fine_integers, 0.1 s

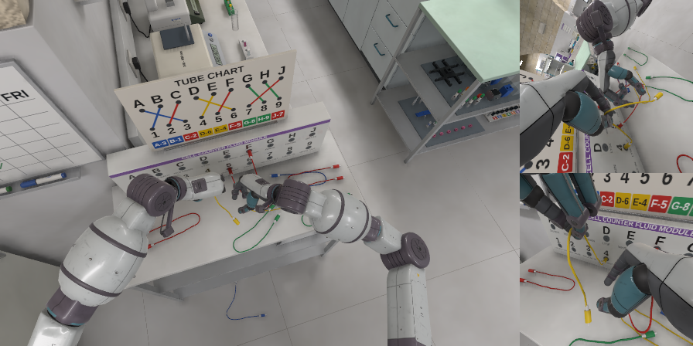R 802 8 1020, -7 50 -87, 99 14 0, 17, tips 21 32 153, 23 84 155, 9 54 93. L 830 84 1134, 41 -5 -91, 0 100 -6, 0, tips 23 -52 151, 30 -65 151, 9 -54 93. Base. Camera 427 47 2002, 42 -13 -90, -29 -96 0
80178,750,101988,-17763,-20424,-4806,1694,2145,3186,15343,2275,8408,15488,859,5432,9333,83023,8355,113404,-212,27129,-752,0,2292,-5243,15144,3037,-6540,15108,854,-5431,9259,0,0,0

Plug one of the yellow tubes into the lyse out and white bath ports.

80170,725,101986,-17763,-20426,-4809,1715,2160,3137,15346,2257,8430,15485,848,5451,9273,82967,8353,113484,-208,27126,-756,9,2447,-6193,14780,2977,-5580,14673,854,-5428,9266,-6,-1,-1
